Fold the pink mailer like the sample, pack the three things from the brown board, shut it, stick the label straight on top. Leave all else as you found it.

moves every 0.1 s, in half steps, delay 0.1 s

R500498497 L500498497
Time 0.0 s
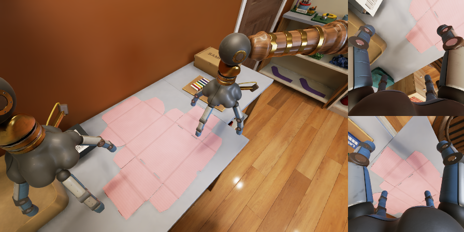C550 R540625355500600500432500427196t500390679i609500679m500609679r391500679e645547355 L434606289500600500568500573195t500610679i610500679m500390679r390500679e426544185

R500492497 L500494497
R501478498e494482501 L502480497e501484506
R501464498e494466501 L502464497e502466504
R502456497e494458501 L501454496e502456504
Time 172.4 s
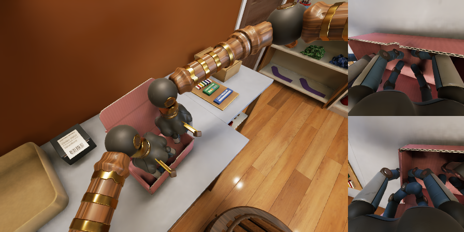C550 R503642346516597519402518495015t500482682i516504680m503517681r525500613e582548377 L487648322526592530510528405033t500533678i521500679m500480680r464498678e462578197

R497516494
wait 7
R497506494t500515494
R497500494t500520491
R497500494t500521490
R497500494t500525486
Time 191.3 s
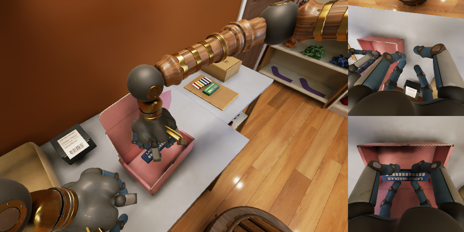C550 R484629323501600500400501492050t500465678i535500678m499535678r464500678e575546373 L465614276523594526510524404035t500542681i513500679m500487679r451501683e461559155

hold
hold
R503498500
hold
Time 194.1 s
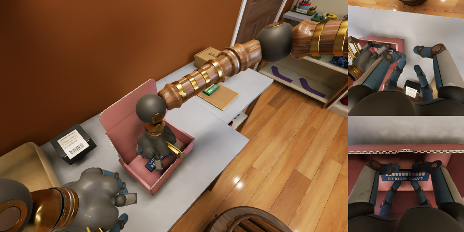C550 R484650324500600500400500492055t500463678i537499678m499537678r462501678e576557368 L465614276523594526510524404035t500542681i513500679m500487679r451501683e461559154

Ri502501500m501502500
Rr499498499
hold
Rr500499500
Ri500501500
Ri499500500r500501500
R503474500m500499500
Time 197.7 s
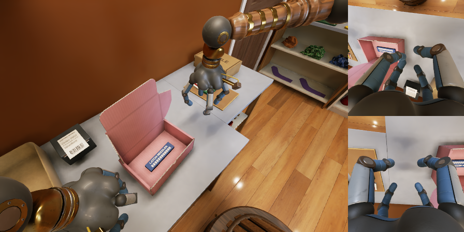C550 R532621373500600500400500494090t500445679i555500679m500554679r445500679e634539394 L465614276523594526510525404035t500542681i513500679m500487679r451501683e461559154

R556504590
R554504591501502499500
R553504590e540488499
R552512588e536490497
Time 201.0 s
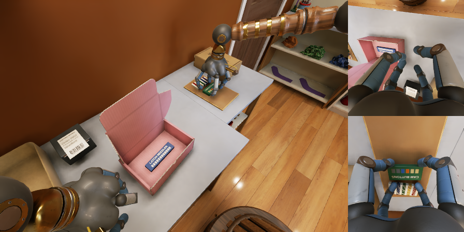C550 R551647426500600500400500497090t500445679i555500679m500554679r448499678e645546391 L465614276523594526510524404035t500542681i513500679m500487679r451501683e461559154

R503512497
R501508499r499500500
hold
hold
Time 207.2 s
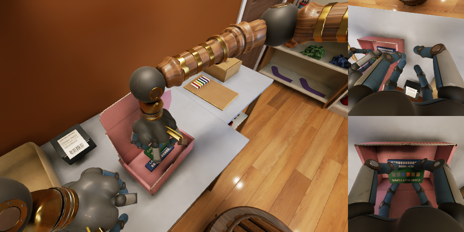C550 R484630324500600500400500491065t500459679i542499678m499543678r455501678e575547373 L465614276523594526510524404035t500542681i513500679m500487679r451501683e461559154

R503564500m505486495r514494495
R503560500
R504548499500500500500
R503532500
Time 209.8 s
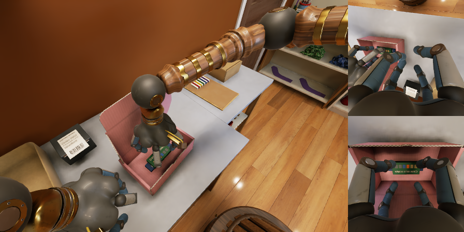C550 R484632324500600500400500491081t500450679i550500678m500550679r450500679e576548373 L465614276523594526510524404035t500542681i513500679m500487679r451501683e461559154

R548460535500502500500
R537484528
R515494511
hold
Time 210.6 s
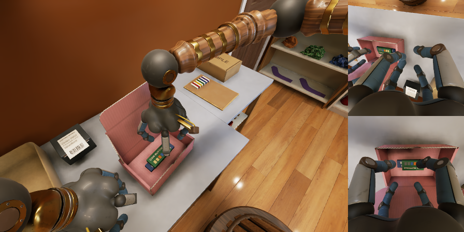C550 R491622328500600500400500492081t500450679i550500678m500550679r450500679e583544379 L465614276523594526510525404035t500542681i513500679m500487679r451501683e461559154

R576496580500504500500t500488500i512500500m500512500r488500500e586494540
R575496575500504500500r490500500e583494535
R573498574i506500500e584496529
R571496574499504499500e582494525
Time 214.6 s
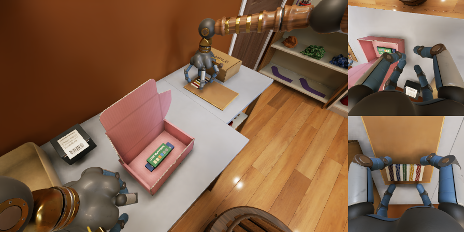C550 R538647441500600500400500505105t500438679i562500678m500562679r438500679e625546391 L465614276523594526510524404035t500542681i513500679m500487679r451501683e461559154

hold
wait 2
Rt500505500i496500500m500495500r504501500
hold
Rt500505500
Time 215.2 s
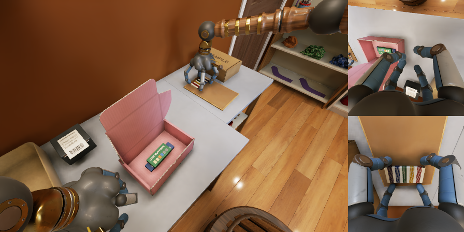C550 R537649441500600500400500505104t500438679i562500678m500562679r438500678e625547391 L465614276523594526510524404035t500542681i513500679m500487679r451501683e461559154

Rt500505500i496500500m500495500r504500500
Rt500505500i496500500r504500500
Rt500505500i496500500m500495500r504500500
Rt500505500i496500500m500496500r504500500
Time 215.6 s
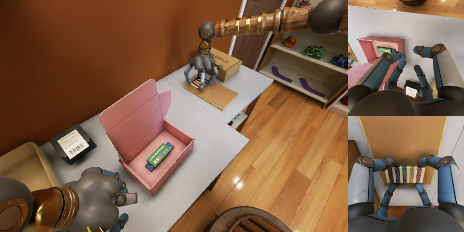C550 R537649441500600500400500505091t500446679i557500679m500556679r442500678e624547391 L465614276523594526510524404035t500542681i513500679m500487679r451501683e461559154

Rt500505500i496500500m500496500r504500500
Rt500505500i496500500m500496500r504500500
Rt500506499i496500500m500496500r504500500
Ri496500500m500496500r504500500
Rt500505500i496500501m500496501r504500501
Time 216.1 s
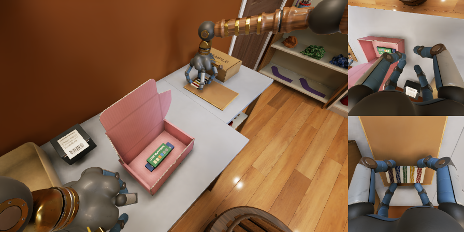C550 R538649441500600500400500505082t500450679i553500678m500552678r447500678e624547391 L465614276523594526510524404035t500542681i513500679m500487679r451501683e461559154

Rt500499500i496500500m500501500r499500500
Rt500499500i495500500m500501500r499500500
Rt500502499i498500499m500498499r502500499
Rt500507498i493500498m500491498r508500498
Rt500511497i487500496m500485496r514500497
Rt500512497i484500496m500483496r517500496
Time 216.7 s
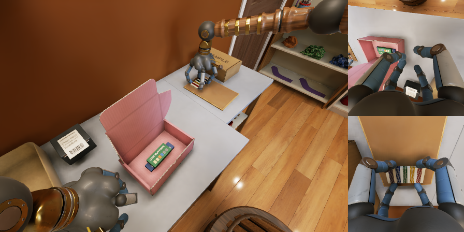C550 R537649441500600500400500505079t500452679i549500679m500551679r448500678e624547391 L465614276523594526510524404035t500542681i513500679m500487679r451501683e461559154

Rr516499496
Ri487502496m502486496r515498496
Rr515497496
Ri488503496
hold
R501482499
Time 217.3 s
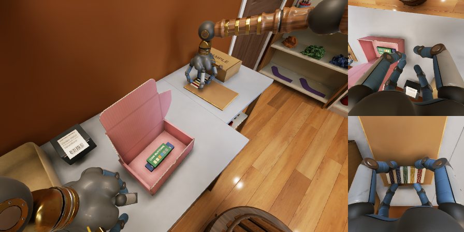C550 R538649441500600500400500505074t500455678i546499678m498548678r450502678e624547391 L465614276523594526510524404035t500542681i513500679m500487679r451501683e461559154

R501452499
R500422494i488504496m503486496r515496496
R501408486e512454516
R500408470
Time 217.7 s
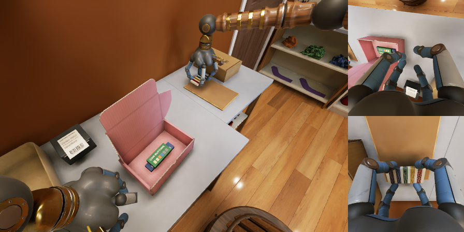C550 R537640441500600500400500505074t500455678i547499678m499548678r450502678e627543392 L465614276523594526510524404035t500542681i513500679m500487679r451501683e461559154

R497418446500498500500
R495440423499496499500i488504496m504486496r515495496
R492464409e511486503
R490484400499498499500e508496500
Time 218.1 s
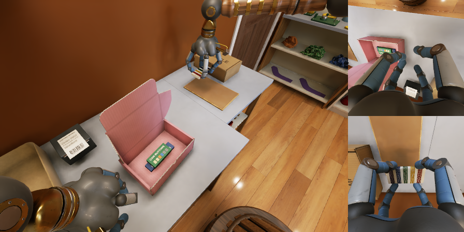C550 R536623430500600501400500503074t500455679i547499678m499548678r450501678e634535395 L465614276523594526510524404035t500542681i513500679m500487679r451501683e461559154

R490494395497496500500e504506499
R490500392497496500500e500512497
R492500393i488505496r515494496e493508498
R490500395499498499500
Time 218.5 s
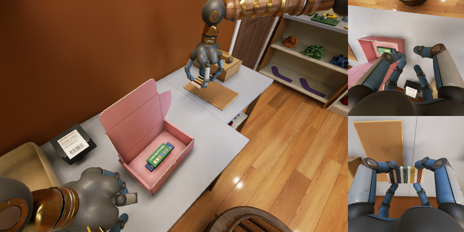C550 R534621408500600501400500501074t500455679i547499678m499548678r450501678e637535395 L465614276523594526510524404035t500542681i513500679m500487679r451501683e461559154

R490498395497496500500
R487500395497496500500
R482500397e465510497
R472500401500496500500i488506496m505486496r515494496
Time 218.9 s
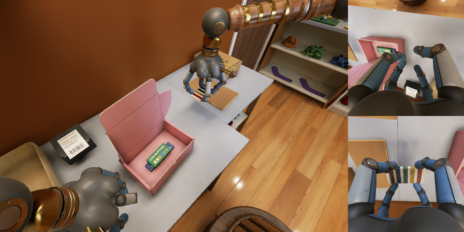C550 R531621385500600500400500499074t500455679i547499678m498548678r450501678e635538394 L465614276523594526510524404035t500542681i513500679m500487679r451501683e461559154

R464498408
R454498412497496500500
R444498416e420512487
R438500418e412506484
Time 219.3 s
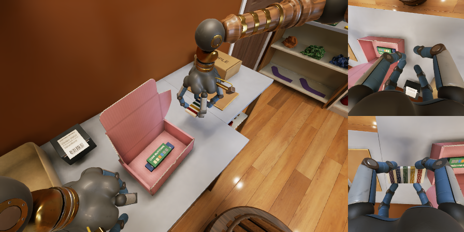C550 R523621364500600500400500497074t500455679i547499678m498548678r450501678e623540393 L465614276523594526510524404035t500542681i513500679m500487679r451501683e461559154

R434500422500496500500e407504479
R430498423m506486496r515493496
R430498423500496503500
R432498424e410506464
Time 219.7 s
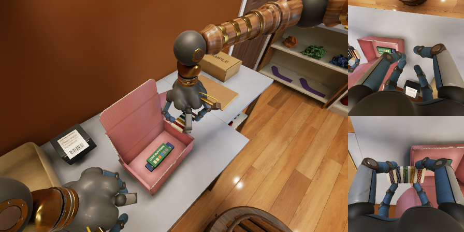C550 R508621346501600500400501495074t500455679i547499678m499548678r450501678e602541388 L465614276523594526510524404035t500542681i513500679m500487679r451501683e461559154

R432498424499498501500e408502459
R434500428499496501500e414504457
R438506432e423508454
R451522453
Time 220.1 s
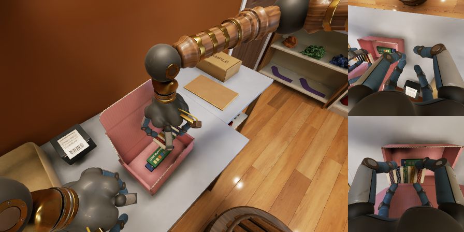C550 R492621330501600500400501492074t500455679i547499678m499548678r450501678e583542380 L465614276523594526510524404035t500542681i513500679m500487679r451501683e461559154

R470546479i488507496m507486496r515492495
R487546498500498503500
R497522503
R503504503
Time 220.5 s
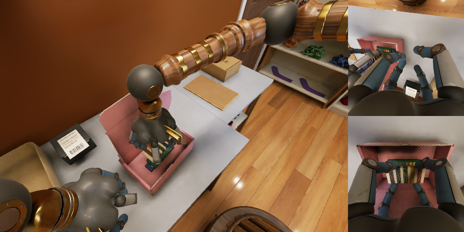C550 R484629323501600500400501491074t500454679i547500678m499548678r450500678e575546373 L465614276523594526510524404035t500542681i513500679m500487679r451501683e461559155

hold
hold
hold
Rm508486496
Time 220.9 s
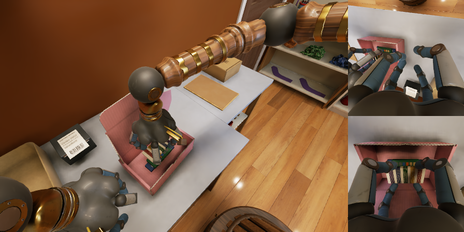C550 R484630324500600500400500491074t500454679i547500678m499548678r450500678e575547373 L465614276523594526510524404035t500542681i513500679m500487679r451501683e461559154

R504496502
hold
hold
hold
R503520500
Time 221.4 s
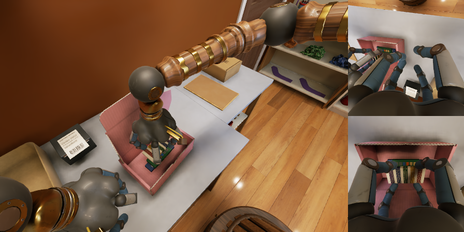C550 R484629324500600500400500491074t500454679i547499678m499548678r450501678e575547373 L465614276523594526510524404035t500542681i513500679m500487679r451501683e461559154

R503542500e496518490
R503550500e495520488
R504546502
R503536500
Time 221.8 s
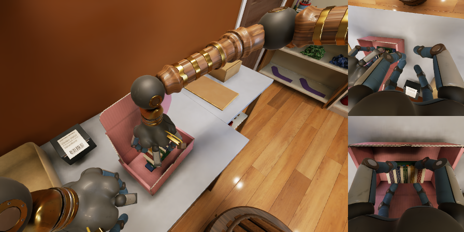C550 R484637324500600500400500491074t500454679i547499678m499548678r450501678e575550372 L465614276523594526510524404035t500542681i513500679m500487679r451501683e461559154

R503524500
Rt500510496i488508496m509486495
R503502500
hold
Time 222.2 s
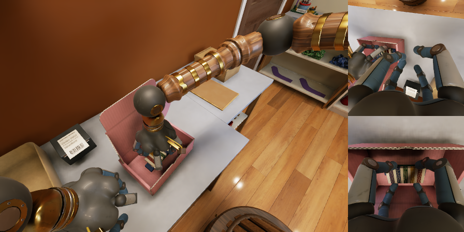C550 R484643324500600500400500491074t500454679i547499678m499548678r450501678e575553371 L465614276523594526510524404035t500542681i513500679m500487679r451501683e461559154

hold
Rt500508498i491504498m504490497r511496497
Rt500503499i497502499m502496499r504498499
Rt500499500i501500500m500501500r499500500
Rt500499500m500501500r499499500
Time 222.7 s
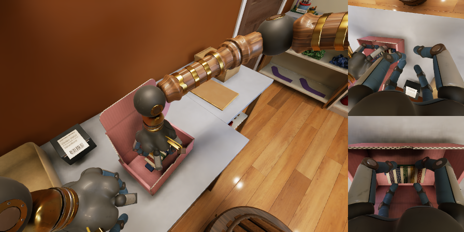C550 R484643324500600500400500491076t500454678i548499678m499549678r449502678e575553371 L465614276523594526510524404035t500542681i513500679m500487679r451501683e461559154

Rt500498500i502501500m501502500r498499500
Rt500498500i503501500m501502500r498499500
Rt500493500i506501500m501505500r495499500
Rt500492500i506501500m501506500r494498500
Rt500495500i504501500m501504500r496499500
Rm501501500r500499500
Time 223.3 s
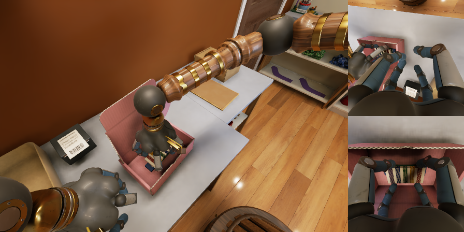C550 R484643324500600500400500491087t500447679i553499678m499554679r444501678e575553371 L465614276523594526510524404035t500542681i513500679m500487679r451501683e461559154

Rr503500500
hold
hold
R506454497t500505500i495500500m500495500r504500500 L494502503504500496500t500492498i521500500m500479500r516499496
R507412496t500511500i490500500m500490500r509500500e495458515 L486506508509500492500t500497498i529500502m500474500r510499496
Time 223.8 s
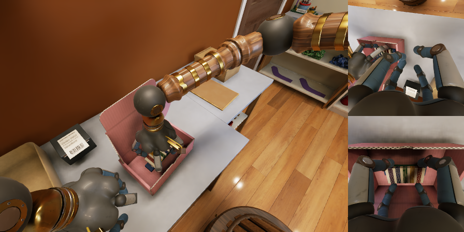C550 R484642324500600500400500491090t500445679i555500678m500555679r445500678e575553371 L465614276523594526510525404035t500542681i513500679m500487679r451501683e461559154

R510410491t500511500i489500500m500489500r511500500e492454515 L480506510513500491500t500504498i530500500m500470500r502499496
R513430485t500511500i489500500m500489500r511500500 L477508513515500489500t500513499i524500499m500475500r489500498
R512448478499504501500t500511500i489500500m500489500r511500500 L475510515516500488500t500515500i517500499m500481500r486500500
R508460473496508504500t500511500i489500500m500489500r511500500 L474510516518498487500t500510500r489500500
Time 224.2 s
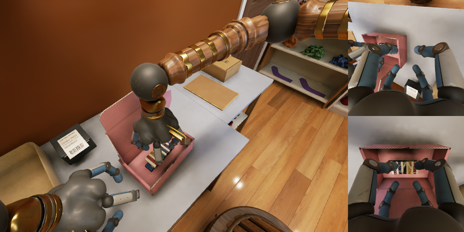C550 R485625321499600500400499491065t500458679i543500679m500543679r457500678e576545374 L460616279531588535512533406072t500546679i545500679m500455679r454500679e464564153

R503474468493512510500t500512500i489500500m500488500r511500500 L475510515515498486500i506500500
R497484462489516515500t500512500i488500500m500488500r511500500 L475510515516500488500
R495492459488520516500t500512500i488500500m500488500r512500500 L477510516516500488500
R493496457488520516500t500512500i488500500m500488500r512500500e517528498 L477510516515498489500
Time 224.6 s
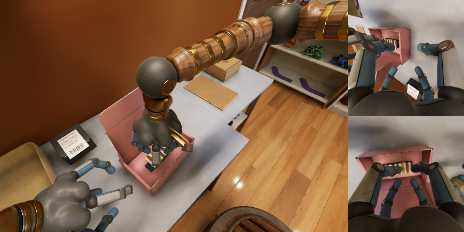C550 R485620313490599494400491502037t500473679i530500679m500529679r469500679e578547375 L454618283540579546516543411087t500554679i553500679m500447679r446500679e467570155

R493496457487520518500t500510500i488500500m500487500r512500500e519530497 L477508516515498489500
R493494457487522518500t500505500i494500500m500494500r511500500e520536495 L478510517513500488500
R493494457488522519500t500503500i494500500m500494500r506500500e520542492 L477510516513500488500
R493494457488520519500t500502499i496500498m500496498r503500498e520542490 L477510516515498489500
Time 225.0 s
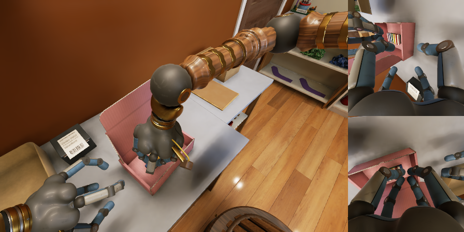C550 R482619304476596488404479520014t500484679i518500679m500518679r482500679e582554375 L448621287547570554521550416087t500554679i553500679m500447679r446500679e469575159

R492496456485520519500t500506497i491500495m500490495r507500495e520544487 L477508516515498489500
R493496457487520518500t500501500i498500500m500499500r501500500 L478508517515498489500
R494498464491518517500t500499501m500501501 L479510519513498491500
R494500470491516514500 L481508518510500493500
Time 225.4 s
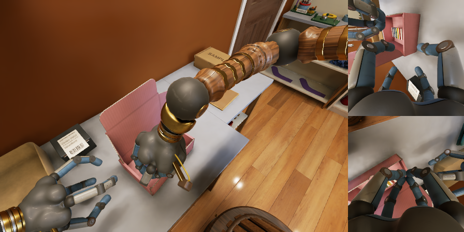C550 R479618294461591484412469537007t500487678i514500678m500513678r486500678e586563372 L443623291552559561527557422087t500554679i553500679m500447679r446500679e470580164

R494506479491512511500 L485508516507500493500e489500529
R495510488494508508500 L487508518506498495500
R496514496497504506500 L489506518
R496516501 L492504518
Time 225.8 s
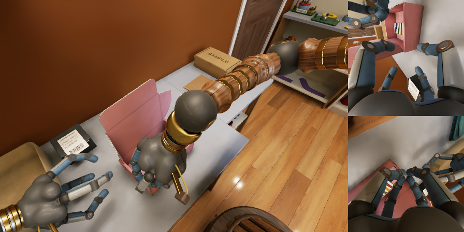C550 R477620290454587483418465546010t500486679i515500679m500514679r485500679e589570369 L439625295555553565530560426087t500554679i553500679m500447679r446500679e469581170

R495518507 L494502517
R495518507 L494504517
R495516507 L496504517
R495516507e497498500 L501504516
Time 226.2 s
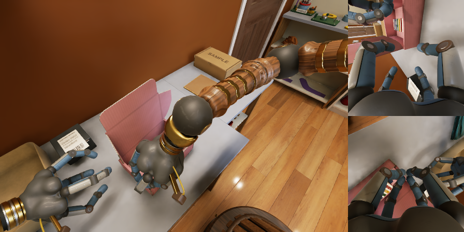C550 R475624291453587483418465546010t500486679i515500679m500514679r485500679e590573367 L437626299555553565530560426087t500554679i553500679m500447679r446500679e468580174

R495514507 L505504514
R494512505 L508502512
R497512506 L510500507
R497514506 L510500507
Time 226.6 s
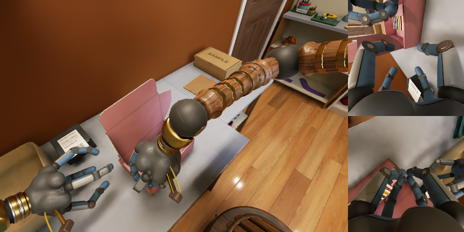C550 R474628293453587483418465546010t500486679i515500679m500514679r485500679e590573367 L437627302555553565530560426087t500554679i553500679m500447679r446500679e467581177

R500518503 L507500505
R503522500
R503524500
R501530501t500496502
